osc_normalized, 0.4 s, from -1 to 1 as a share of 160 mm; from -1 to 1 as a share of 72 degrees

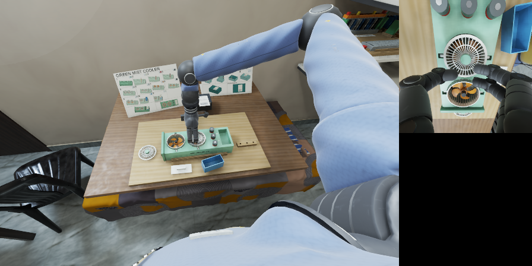R 648 -149 926, -4 2 -100, -98 18 4, 29, tips 0 -26 159, 15 25 160, -15 25 160. Base. Head -18 50. Camera 130 -30 1581, 61 -19 -77, -30 -95 0

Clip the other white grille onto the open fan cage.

[0.084, 0.547, 0.013, -0.005, -0.011, -0.001, 0.62, 0.000, 0.000, 0.000, 0.000, 0.000, 0.000, 0.000, 0.000, 0.000, 0.000, 0.000, 0.000, 0.000, 0.000]
